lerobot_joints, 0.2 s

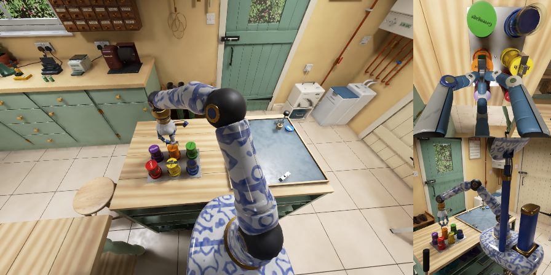R joints -16 39 28 83 -20 62 -104, 500 294 156, 1 0 -100, -88 48 -1, 10, tips 0 -13 145, 11 6 145, -11 6 145. Torso joints 583. Base. Head -4 50. Camera 17 145 743, 64 -5 -77, -8 -100 0
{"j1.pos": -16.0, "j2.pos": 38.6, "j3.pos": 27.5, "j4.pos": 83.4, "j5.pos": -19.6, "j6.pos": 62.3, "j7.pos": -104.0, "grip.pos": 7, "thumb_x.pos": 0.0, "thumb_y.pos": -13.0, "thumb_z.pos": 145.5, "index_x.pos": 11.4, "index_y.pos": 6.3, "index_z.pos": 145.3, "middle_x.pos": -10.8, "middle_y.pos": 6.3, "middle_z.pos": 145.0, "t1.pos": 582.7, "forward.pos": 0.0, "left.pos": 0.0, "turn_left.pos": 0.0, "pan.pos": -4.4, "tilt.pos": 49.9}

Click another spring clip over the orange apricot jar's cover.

{"j1.pos": -17.8, "j2.pos": 39.8, "j3.pos": 26.6, "j4.pos": 82.7, "j5.pos": -21.0, "j6.pos": 62.5, "j7.pos": -102.4, "grip.pos": 0, "thumb_x.pos": 0.0, "thumb_y.pos": 1.0, "thumb_z.pos": 138.3, "index_x.pos": -5.6, "index_y.pos": -4.6, "index_z.pos": 134.3, "middle_x.pos": 4.1, "middle_y.pos": -2.6, "middle_z.pos": 135.1, "t1.pos": 582.7, "forward.pos": 0.0, "left.pos": 0.0, "turn_left.pos": 0.0, "pan.pos": -4.4, "tilt.pos": 49.9}
